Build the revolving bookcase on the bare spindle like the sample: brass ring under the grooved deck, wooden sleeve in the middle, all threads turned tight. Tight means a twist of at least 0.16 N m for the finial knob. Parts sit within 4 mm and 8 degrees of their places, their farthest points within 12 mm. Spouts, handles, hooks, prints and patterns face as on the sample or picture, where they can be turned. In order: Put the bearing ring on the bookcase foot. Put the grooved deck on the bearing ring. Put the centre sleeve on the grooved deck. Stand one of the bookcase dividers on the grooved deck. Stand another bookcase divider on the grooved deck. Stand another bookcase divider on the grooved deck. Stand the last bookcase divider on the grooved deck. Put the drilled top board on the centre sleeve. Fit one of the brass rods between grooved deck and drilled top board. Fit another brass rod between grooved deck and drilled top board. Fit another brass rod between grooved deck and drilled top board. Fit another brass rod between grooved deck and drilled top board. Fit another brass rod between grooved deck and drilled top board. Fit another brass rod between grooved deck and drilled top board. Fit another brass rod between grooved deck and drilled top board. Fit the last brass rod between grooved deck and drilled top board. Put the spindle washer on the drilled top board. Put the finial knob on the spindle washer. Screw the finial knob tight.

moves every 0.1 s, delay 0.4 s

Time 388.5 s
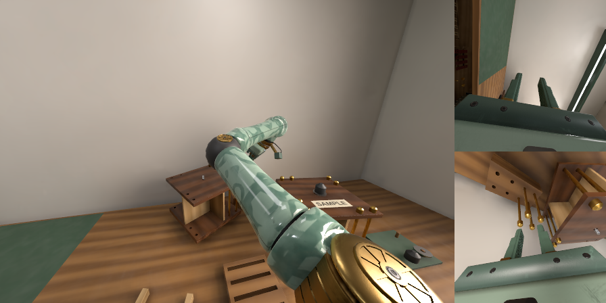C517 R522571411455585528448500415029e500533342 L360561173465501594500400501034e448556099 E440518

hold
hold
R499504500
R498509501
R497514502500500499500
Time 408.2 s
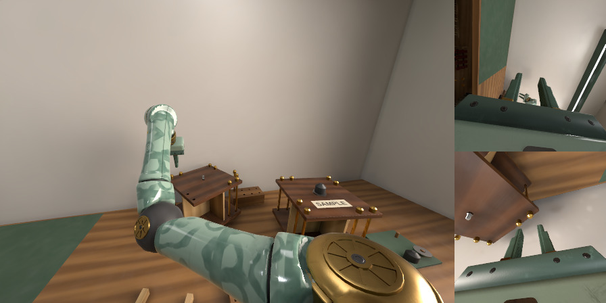C517 R448559387487588546403498477029e469561312 L360562174465500594500400500034e448556099 E440518

R554498517503496501500
R554499517503496500500
R554500517504495500500
R554502517504495501500
R553506517504495501500
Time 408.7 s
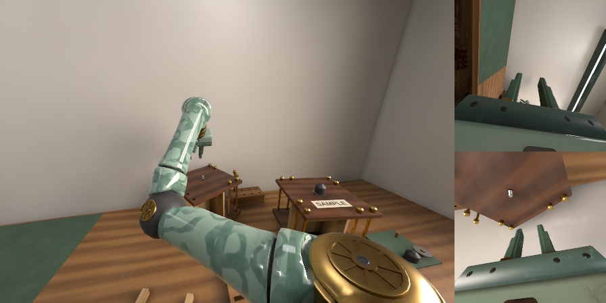C517 R469553393482585549405498469029e471556316 L360562174465501594500400500034e448556099 E440518

R550511516504496500500
R541520513504496500500e515503516
R530528509503496500500
R516532505502497500500
R506531502
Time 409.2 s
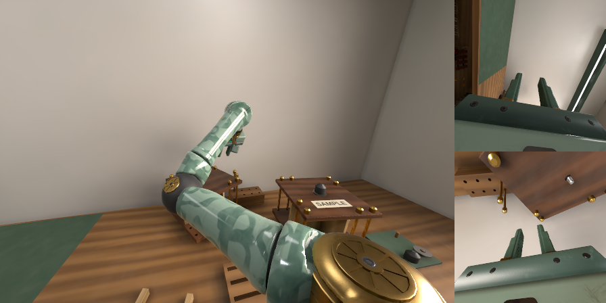C517 R500555404475581553409498459029e479551327 L360562174465500594500400500034e448556099 E440518

R502523500501500500500
R501514499
R500506499
hold
R500500500
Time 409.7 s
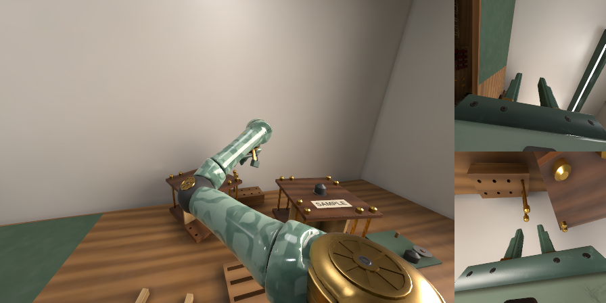C517 R513569408471578555411500453029e484558332 L360562174465501594500400501034e448556099 E440518

hold
hold
R500503501500499500500
R499506502499499500500
R499510502
R499511503
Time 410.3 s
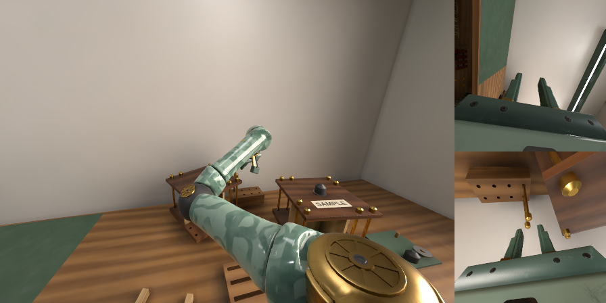C517 R513573408471578555411500454029e484562331 L360562174465501594500400501034e448556099 E440518

R499512503
R499512503499499500500
R499510502
R500507502500500500500
R500504501
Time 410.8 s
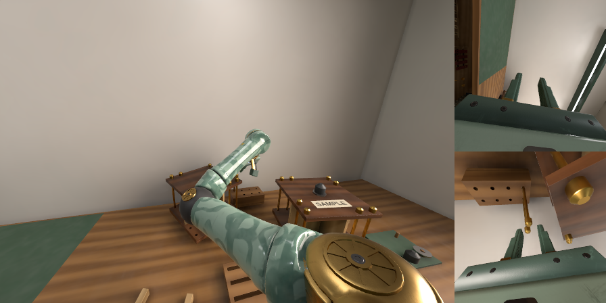C517 R512577409470578554412500453029e484564331 L360562174465501594500400501034e448556099 E440518

hold
hold
R501499500500500500470
hold
hold
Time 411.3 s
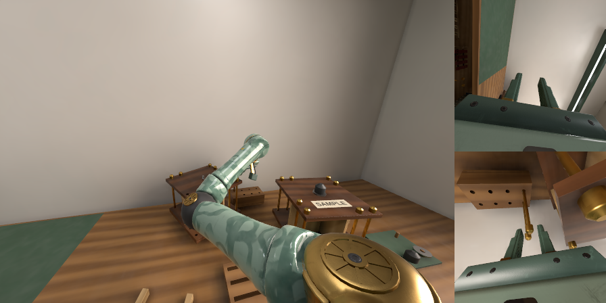C517 R511582411470579554412499452029e485568331 L360562174465501594500400501034e448556099 E440518

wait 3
R500493499
R500486499
R500476500
R500470500
R500468499500501500500
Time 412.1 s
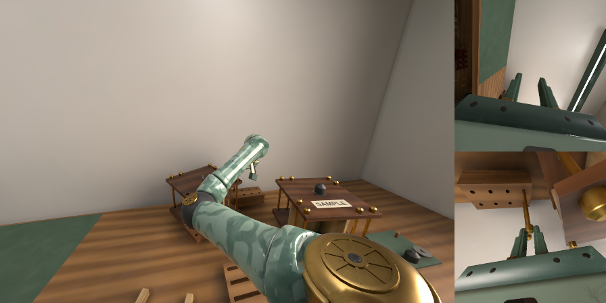C517 R511582411470579554412499452014e485568331 L360562174465501594500400501034e448556099 E440518

R499468497501502500500
R497463495502504499500
R494456492502506499500
R493451489502508499500
R492449488503509499500
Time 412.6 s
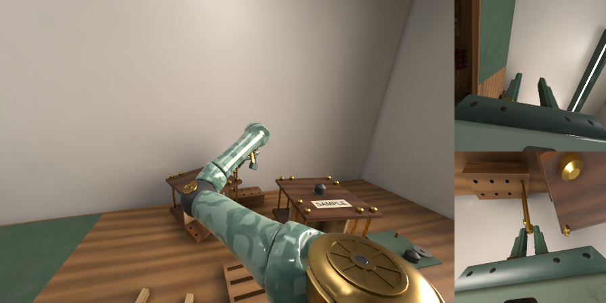C517 R511570410471579554412499453014e485559333 L360562174465501594500400501034e448556099 E440518

R489449486503510498500
R486452483502510499500
R479460476502510500500
R473470470501510501500
R467483465500510501500
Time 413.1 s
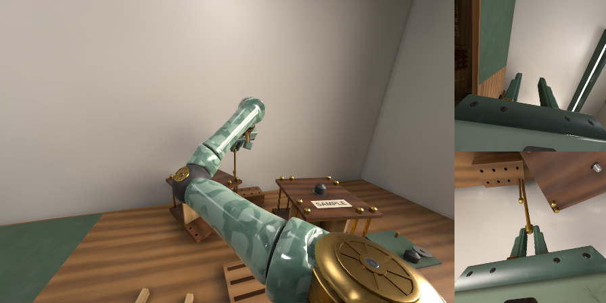C517 R509550407478578559408502462014e481547330 L360562174465501594500400501034e448556099 E440518

R463494462499510502500
R462502461498510503500
R463505461497509503500
R464506462497509502500
R466506464497508502500
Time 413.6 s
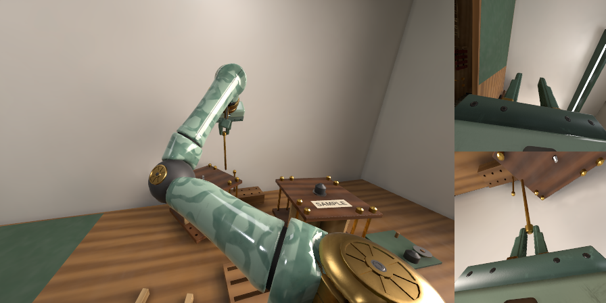C517 R497528392491576564402504482014e473541319 L360562174465501594500400501034e448556099 E440518

R470508469498506501500
R477509476498504501500
R485507484499503501500
R491503490499502501500
R496501495
